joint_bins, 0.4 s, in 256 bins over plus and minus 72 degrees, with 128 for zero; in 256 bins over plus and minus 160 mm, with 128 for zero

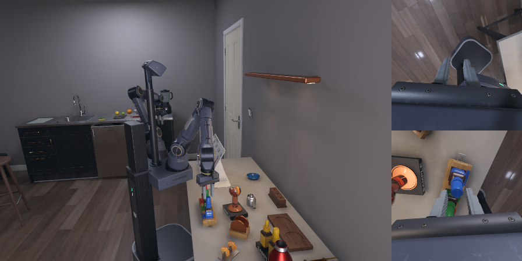R joints 55 19 -60 104 30 51 -27, -22 -589 156, 0 0 -100, -99 17 0, 34. L joints 33 -17 1 111 -17 75 0, 240 409 329, 1 0 -100, 50 -87 0, 25. Torso joints 576. Base. Camera -708 -1471 808, 56 79 -26, 81 -59 -4

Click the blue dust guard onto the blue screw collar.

93 90 116 137 78 132 169 139 128 128 128 128 128 128 128 58 128 128 128 128
